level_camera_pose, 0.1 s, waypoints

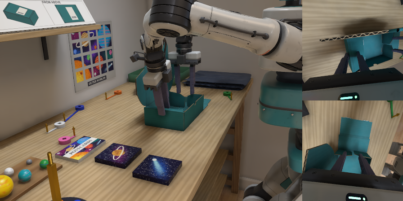R 134 337 1168, 3 100 -2, 89 -3 -46, 50. L 33 342 965, 13 95 28, 43 -31 85, 33. Base. Camera 1216, -1 31 95, 100 4 0
R534584542503600498589497454050 L508585491513595528543469585033 B500500500

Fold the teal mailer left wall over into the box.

R534586542505600497589495454050 L508590492507599513545486588032
